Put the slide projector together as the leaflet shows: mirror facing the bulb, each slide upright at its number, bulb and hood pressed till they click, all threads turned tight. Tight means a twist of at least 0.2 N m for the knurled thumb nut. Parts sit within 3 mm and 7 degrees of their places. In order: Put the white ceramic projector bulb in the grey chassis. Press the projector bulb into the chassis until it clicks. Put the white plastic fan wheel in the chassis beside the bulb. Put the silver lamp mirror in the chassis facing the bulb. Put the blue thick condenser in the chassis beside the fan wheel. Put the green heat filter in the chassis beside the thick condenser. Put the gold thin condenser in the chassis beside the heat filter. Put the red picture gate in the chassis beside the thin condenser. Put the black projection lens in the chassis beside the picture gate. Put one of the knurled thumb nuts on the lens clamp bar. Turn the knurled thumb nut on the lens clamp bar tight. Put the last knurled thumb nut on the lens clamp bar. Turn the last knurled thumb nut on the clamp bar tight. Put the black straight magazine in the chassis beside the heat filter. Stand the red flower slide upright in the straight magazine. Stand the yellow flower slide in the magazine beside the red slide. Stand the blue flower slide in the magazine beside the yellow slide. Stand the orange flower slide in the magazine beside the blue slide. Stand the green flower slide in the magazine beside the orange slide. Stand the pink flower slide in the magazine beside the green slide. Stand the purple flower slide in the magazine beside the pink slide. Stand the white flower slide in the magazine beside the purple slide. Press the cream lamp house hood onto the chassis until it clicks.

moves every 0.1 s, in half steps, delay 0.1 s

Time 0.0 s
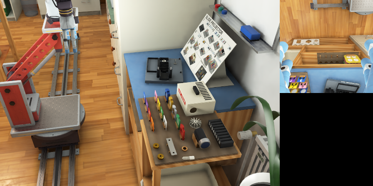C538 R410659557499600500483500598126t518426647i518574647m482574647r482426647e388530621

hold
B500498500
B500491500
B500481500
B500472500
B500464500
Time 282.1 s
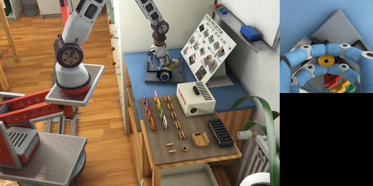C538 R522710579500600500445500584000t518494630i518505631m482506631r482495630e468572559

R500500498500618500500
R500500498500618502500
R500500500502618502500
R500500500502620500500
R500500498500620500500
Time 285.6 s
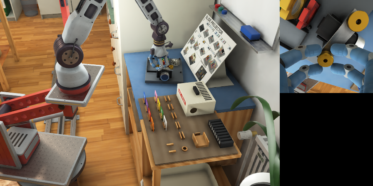C538 R522710579500600500564500423013t518486631i518514631m482514631r482486630e468572559

R500500500500388500500
R500500500500388500500
R500500500500388500500
R500500500500388498500
R500502500500388498500
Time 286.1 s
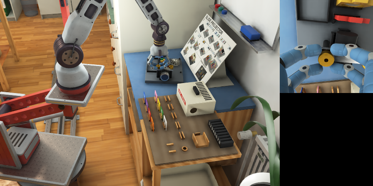C538 R522710579500600500596500527013t518486631i518514631m482514631r482486630e468572559

R500500500500388500500
R500500500500388500500
R500500500500388500500
R500500500500388500500
R500500500500388498500
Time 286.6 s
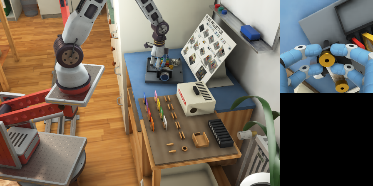C538 R522710579499600500535500593013t518486631i518514631m482514631r482486630e469572559

R500500500500388498500
R500500500498394498500
R500500500498434500500
R500500500500476500500
hold
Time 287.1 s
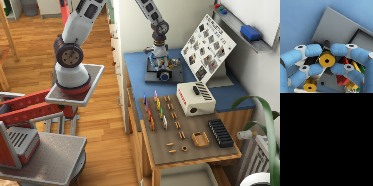C538 R522710579500600500456500590013t518486631i518514631m482514631r482486630e469572559

hold
R500500500500506500500t500502500i500498500m500498500r500502500
R500500500500512500500t500506500i500495500m500495500r500505500
R500500500500514500500i500495500m500495500
R500500500500514500500t500504500i500495500m500495500r500505500
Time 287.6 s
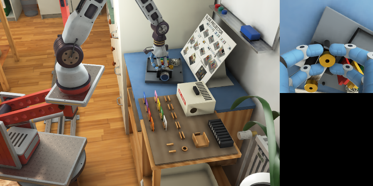C538 R522710579500600500461500592006t518490631i518511631m482511631r482489631e469572559

R500500500500514500500t500504500i500495500m500495500r500505500
R500500500500522500500t500504500i500495500m500495500r500505500
R500500500500558502500t500501500i500498500m500498500r500502500
R500500500500596502500t500502498i500495497m500495497r500504498
R500500500500614500500t500504497i500492495m500492495r500507496
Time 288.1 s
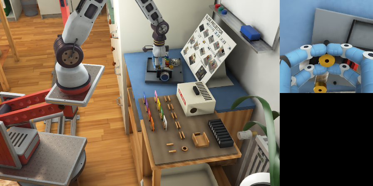C538 R522710579499600500495500600000t518493631i518507632m482508632r482494631e469572559

R500500500500618500500t500506496i500490494m500490494r500509495
R500500500500620500500
R502500500500620500500i500492495
R502500500502620500500
R500500500502620500500
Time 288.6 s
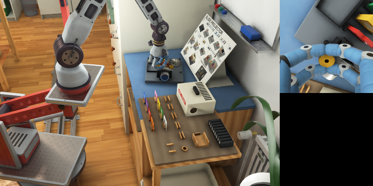C538 R522710579500600500587500550000t518494630i518505630m482506631r482495630e469572559

R500498500500620502500
R500500498500620502500
R500500498500620500500
R500500498500618500500
R500500500502618500500
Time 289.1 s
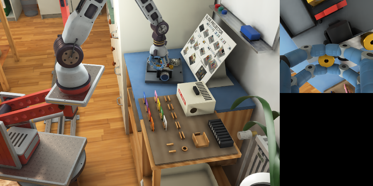C538 R522710579500600500583500444000t518494630i518505630m482506631r482495630e468572559

R500500500502620500500
R500500498500620502500
R500500498500620502500
R500500500500620500500
R500500500500618500500
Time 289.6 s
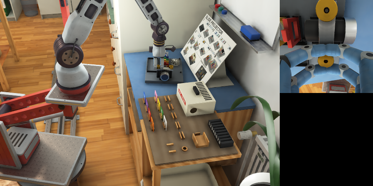C538 R522710579500600500476500403000t518495630i518504630m482506631r482495630e469572559

R500500500500618500500
R500498500500612500500
R500498500500570500500
R500500500500526500500
Rt500504498i500494497r500507496
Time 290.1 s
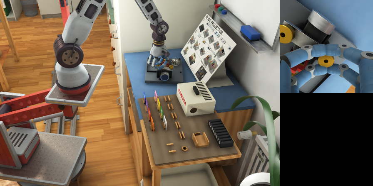C538 R522710579500600499416500445000t518495630i518504630m482506631r482495630e468572559

Rt500503498i500496497m500493496r500505497
hold
R500500500500494500500t500497500i500502499m500499498r500499499
R500500500500488500500t500487500i500513500m500511499r500488500
R500498500500486500500t500481501i500520501m500518500r500481500
R500498500500480500500t500483501i500520501m500518500r500481500
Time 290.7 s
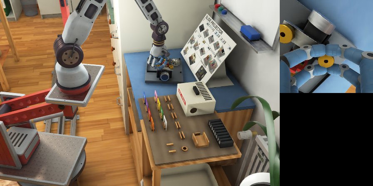C538 R522710579501600499418500442000t518491630i518507629m482508630r482492630e468572559

R500500500500450500500i500512501r500488501
R500500500500416500500t500497500m500505500r500495500
R500500498500400500500i500501500
R500498498500398500500
R500498500500398500500
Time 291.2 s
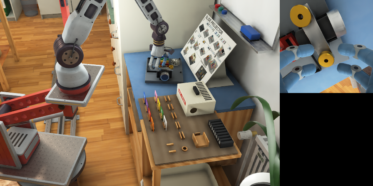C538 R522710579500600500462500408036t518474631i518525631m482525630r482474630e468572559

R500498502500398500500
R500500500500396500500
R500500500500396498500
R500500500500398498500
R500498500500398500500
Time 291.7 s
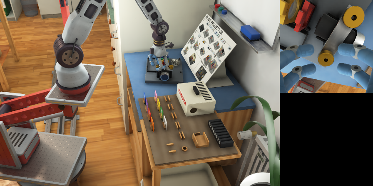C538 R522710579501600500562500421035t518474631i518525631m482526630r482474630e468571559

R500498500500396500500
R500498500500396500500
R500500500500398500500
R502500498500404500500
R502500490500440500500
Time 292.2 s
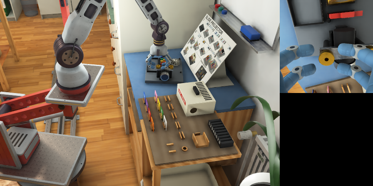C538 R522709579500600500600500495035t518474631i518525631m482526630r482474630e468571559

R504500483500478500500
R505500479
R505500481
R502500488
hold
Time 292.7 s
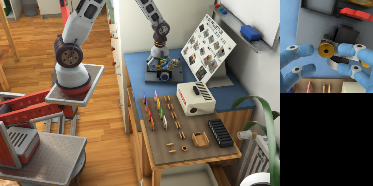C538 R523709575500600500597500523035t518474631i518525631m482526630r482474630e469571557

hold
hold
Rt500504500i500496500m500497500r500503500
R502500502t500506500i500495500m500495500r500505500
Ri500495500
Ri500495500m500495500r500505500
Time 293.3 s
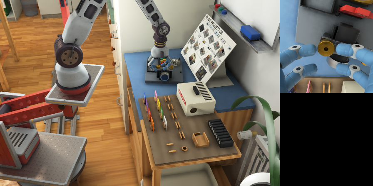C538 R523709575500600500597500522027t518479631i518522631m482522630r482477630e469571556

Rt500499500i500495500m500495500r500505500
Rt500497500i500495500m500495500
Ri500501500m500495501r500505501
R498500500i500501500m500495501r500505501
Rm500495500r500505500
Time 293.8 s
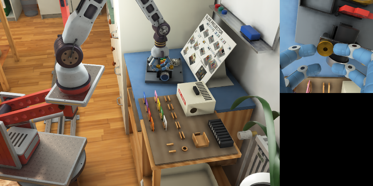C538 R523709575500600500597500522027t518477631i518519631m482515631r482485631e469571556

Rm500494500r500506500
Rm500494500r500506500
R500500500500502500500m500495500r500505500
R498500500500514500500m500494500r500506500
R496500499500526500500t500507498i500494497m500495497r500505497
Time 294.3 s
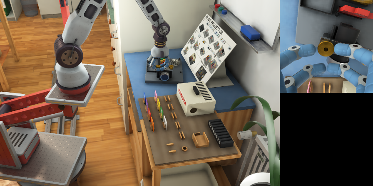C538 R523709575500600500598500518027t518477631i518520631m482507631r482492631e469571556

R494500499500532500500t500515493i500482489m500484488r500515488
R494500499500534500500t500521488i500472481m500476478r500524478
R494500501500534500500t500519488i500471479m500474477r500526477
R494500501500534500500t500521488i500469479m500473478r500527479
R494500501500534500500t500521487
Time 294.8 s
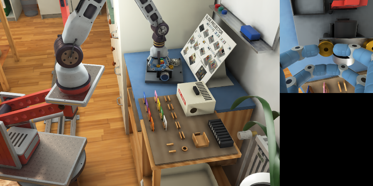C538 R521709575500600500599500487020t518482630i518518630m482505629r482495628e468571556

R494500501500532500500i500469478
R496500501500532500500i500468477m500473477r500527477
R496502501500532500500
R496502501500520500500
hold
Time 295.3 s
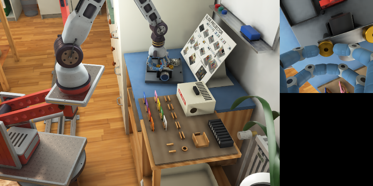C538 R520709575500600501592500462020t517482630i518518631m482505630r482495629e467570557

R500500498
hold
R500502498500502500500
R498502500500514500500
R496502501500528500500
R494502501498534500500
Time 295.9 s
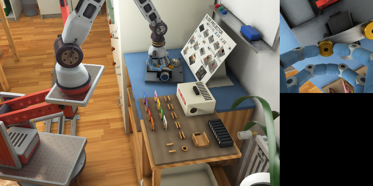C538 R520709575500600501589500454020t517482631i518518631m482505630r482495629e467570557

R494502501498534500500
R494502503500534500500
R494502503500536500500
R494502503500536500500
R494502503500536502500
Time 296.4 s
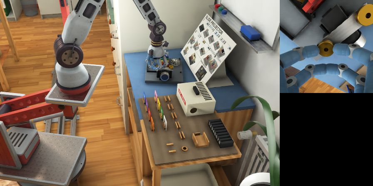C538 R518709576501600500569500428020t517482631i518518631m482505630r482495629e466570557

R494500503500536502500
R494502503500534500500i499469477
R495502505500534500500i499469477
R497502505500534500500i499469477
R496502503500522502500i498468477
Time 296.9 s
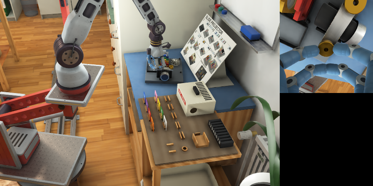C538 R518709578501600501543500410020t517482631i518518631m482505630r482495629e466570558

Ri498469477
Ri498468477
R498502498498500500500i498469477
Ri498469477
Ri498469477
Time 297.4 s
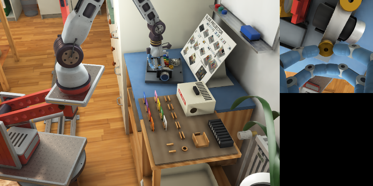C538 R518709578500600500538500407020t517482631i518518631m482505630r482495629e466570558

R498502500500502500500i498469477
R496502503500514500500i498469477
R496502503500528500500t502521485i498468477
R497502505500534502500i498468477
R497502505500534502500i498469477
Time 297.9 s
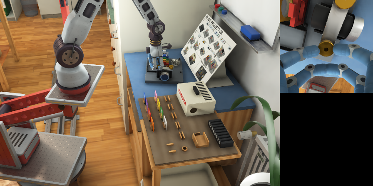C538 R517709579501600500522500402019t516484631i518518631m482505630r482495629e465570558

R497502505500534500500i497468476
R499502504500534500500i497468476
R499502504500534502500i497468476
R499504504498532502500i497468476
R499504504498520500500i497468476
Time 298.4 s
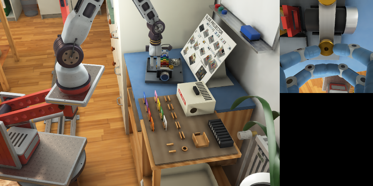C538 R517709580500600500493500400018t516484631i518518631m482505630r482495629e465570559

R498504502500508500500i497468476
Ri497468476
Ri497468476
R500500500500500500500i497468476
Ri496468476
Rt503519484i496468476
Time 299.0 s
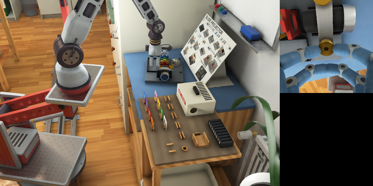C538 R517709580501600500490500400018t516484631i518518631m482505630r482495629e465570559

Ri496468476
Rt502519487i498472480m500476480r500524481
Rt502508495i498486493m500489493r500511493
Rt500499500i500499500m500500501r500500501
Ri500501500m500501500r500499500
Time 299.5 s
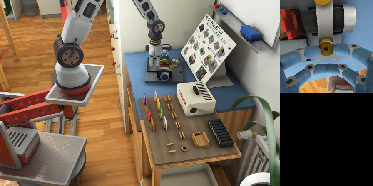C538 R517709580501600500490500400019t517484631i518518631m482505630r482495629e465570559

Rt500499500m500502500r500498500
Rt500499500i500501500r500498499
Rt500498500i500502500m500502499r500498499
Rt500495500i500506500m500507500r500493500
Rt501495500i500510499m500513500r500488501
Rt501495500i500510499m500515501r500486501
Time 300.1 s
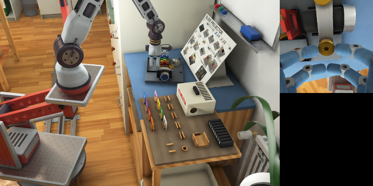C538 R517709580501600500490500401028t517479631i518523632m482511630r482488630e465570559

Rt501496500i500508499m500512500r500488500
Ri500503500r500493500
Rt501499500i500499500m500503500r500497500
hold
Ri500497500
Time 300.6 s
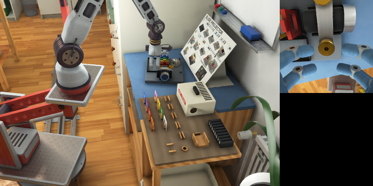C538 R517709580501600500490500401039t519474630i518529631m482525631r482475630e465570559

Ri500497500
Ri500497500
Ri500497500
hold
R500498500t500499500i500501500m500502500r500498500
R500482500t500495500i500504500m500506500r500494500
R501462496500498502500t500492503i500508503m500509503r500491503
R516450471500478500500t500490507i500510507m500511507r500489507
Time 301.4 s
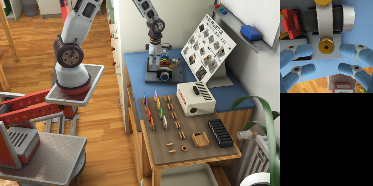C538 R517706580501600500490500401041t519472631i518528631m482528631r482472631e464569559

R536450442500452500500t500490510i500511511m500511511r500489511
R552466417500428500500t500491513i500511513m500511513r500492512
R562488401498414500500t500491509i500511509m500510509r500490509
R566500393498406498500t500490505i500510505m500510505r500489505
R566502391500404498500t500489501i500510501m500510501r500488502
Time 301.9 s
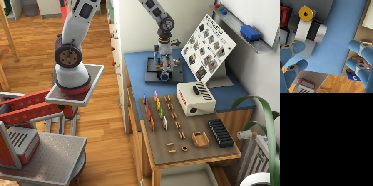C538 R531698557500600500553500415078t519454647i518548647m482548647r482453646e465568546

R566502391500406498500t500489500i500510500m500511500r500489500
R566504391498406498500t500488500i500511500m500511500r500489500
R566502391498404498500t500488500i500511500m500511500r500489500
R568502388498402498500t500488500i500512500m500511500r500489500
R568502388498400498500t500492500i500511500m500511500r500489500
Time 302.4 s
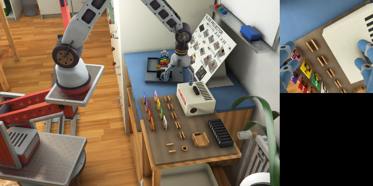C538 R547698531500600501598500479110t519437647i518563647m482563647r482437647e474573535

R570502388498400498500t500493500i500509500m500509500r500491500
R570502386498400498500t500494500
R570502386498400498500i500502500m500502500r500498500
R568502386498400498500
R570502388498400498500
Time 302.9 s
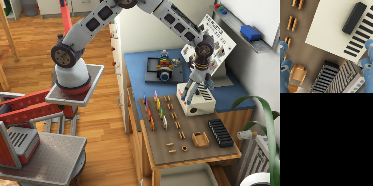C538 R565698500500600500575500566126t519426647i518574647m482574647r482426647e486585520

R570504388500400498500
R570504388500400498500
R561518400498412498500
R547542422498432498500
R529556451498456498500
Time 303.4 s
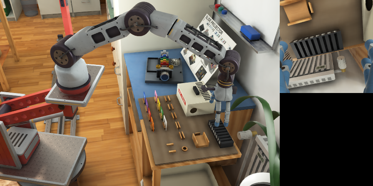C538 R582701471499600500499500600126t519426647i518574647m482574647r482426647e498606505

R515554478498480498500
R505538495500494498500
hold
hold
R500500500
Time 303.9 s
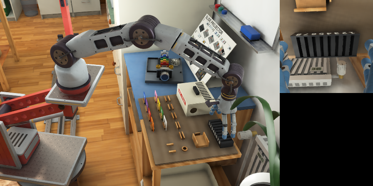C538 R585711467500600500484500599126t519426647i518574647m482574647r482426647e503618500

hold
Rt500499499i500502499m500502499r500498499
Rt500491495i500509496m500509496r500491496
Rt500482488i500519489m500519489r500481489
Rt500477483i500524484m500524484r500476484
Rt500482486i500520486m500520486r500480486
Rt500490491
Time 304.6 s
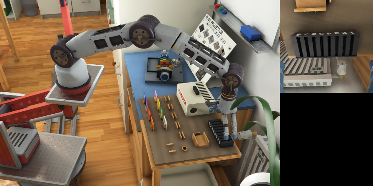C538 R585711467500600500484500599126t519405633i518594635m482594635r482406635e502618500

hold
hold
hold
R500510500t500504503i500496502m500496502r500504502
R500518500t500507506i500492504m500492504r500508504
R502522498500498500500t500510508i500489506m500489506r500511506
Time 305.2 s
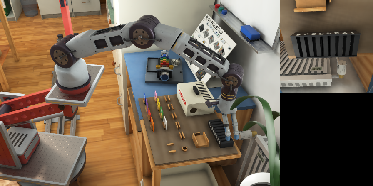C538 R585712467500600500484500599126t519401629i518600631m482600631r482401631e503619500

R502520498t500503502i500497502m500497502r500504503
R502522498t500507505i500491506m500491506r500510506
R502522500t500502502i500498502m500498502r500502502
R502524500i500496502m500496502r500503502
R500524500498498500500t500500501i500501499m500501499r500498498
